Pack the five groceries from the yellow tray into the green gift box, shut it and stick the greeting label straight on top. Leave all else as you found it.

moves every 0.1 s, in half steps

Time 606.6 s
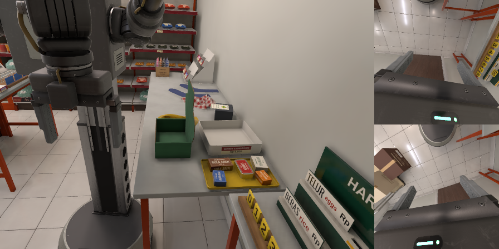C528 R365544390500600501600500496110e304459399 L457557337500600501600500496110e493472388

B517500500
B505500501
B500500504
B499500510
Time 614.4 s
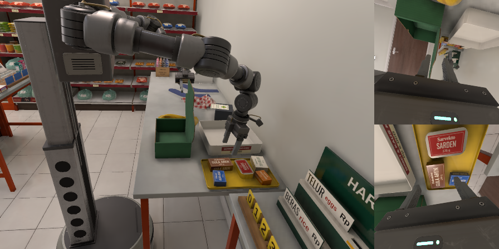C528 R554632451483598498522502403082e521533423 L505605550509549413600500510030e448528626

R502526498496520499500
hold
hold
hold
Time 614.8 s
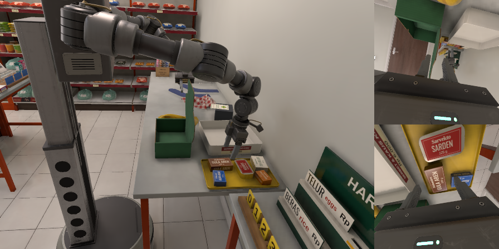C528 R554635451483598497514500401082e520536425 L505604550509549413600500510030e448528626

R497522504
R493544505500498500500
R489562502
R492562501
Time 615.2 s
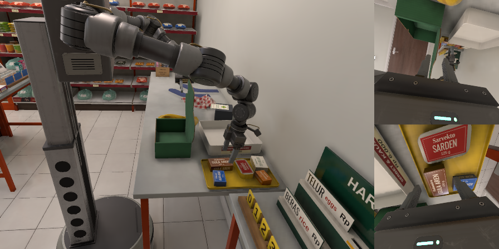C528 R553643451483598497514500401082e519541428 L505604550509549413600500510030e448528626

R490554498
R492542501
R496522499
hold
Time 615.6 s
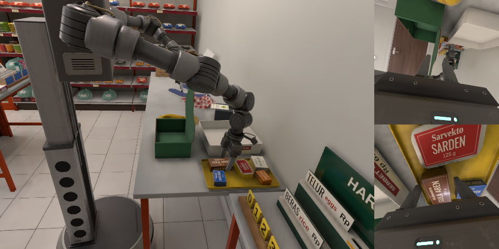C528 R551651451483598497515500401082e517548432 L505604550509549413600500510030e448528626

hold
R500500500500498500472
hold
R500500500500500500500
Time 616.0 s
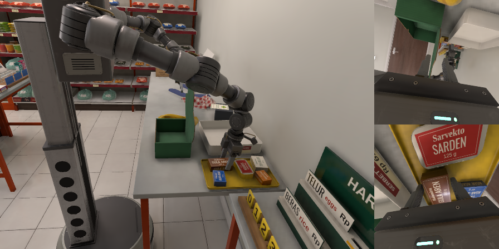C528 R551651451483598497515500401060e517548432 L505604550509549413600500510030e448528626

hold
hold
hold
R498498500500500500496
R498484500
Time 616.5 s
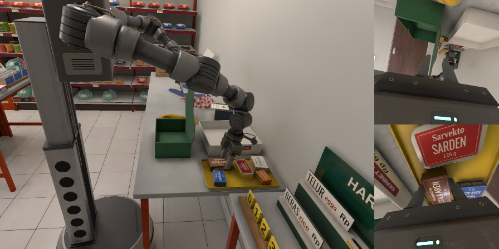C528 R551651451483598497515500401057e517548431 L505605550509549413600500510030e448528626

R500468500
R502454500
R500452500
R498466500
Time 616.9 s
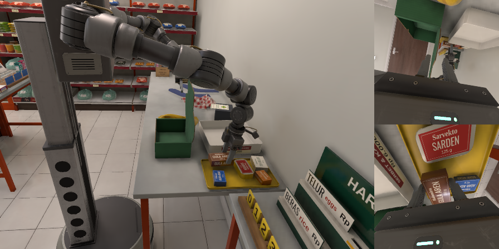C528 R551643451483599497515500401057e519542426 L505604550509549413600500510030e448528626

hold
hold
hold
R478486486504478499500
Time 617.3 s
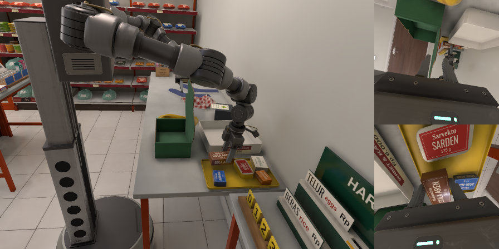C528 R551642451483598497516500401057e519540425 L505605550509549413600500510030e448528626

R454472470509456497500
R435456454511438494500e505442379
R423452450513428494500e497438388 L496498497
R418450447511420494500
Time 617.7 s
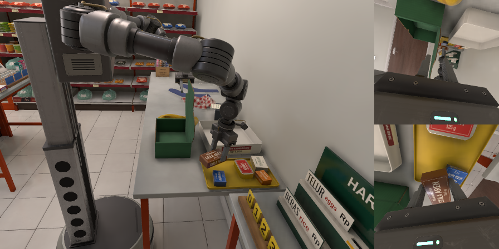C528 R538634442489599498557505418057e520531405 L505604550509549413600500510030e448528626

R417450449509418495500
R421452452509420495500 L500502502
R422452456507420495500
R421456466505420495500
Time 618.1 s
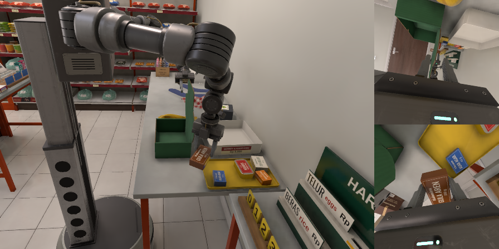C528 R523625433495600499592504461057e516521387 L505605550509549413600500510030e448528626

R420458482505420493500
R414460506503418492500e496472489
R413462534501420492500e513476529
R412468564499424494500e532486576
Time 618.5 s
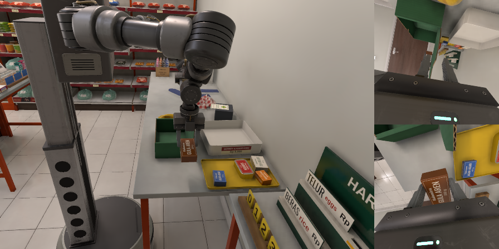C528 R506617435502600500599499517057e514515384 L505604550509549413600500510030e448528626

R414474587499430494500e541494617
R420482602499430494500e544498656
R429488608497428493500e532500678
R443498606495424493500e518510678
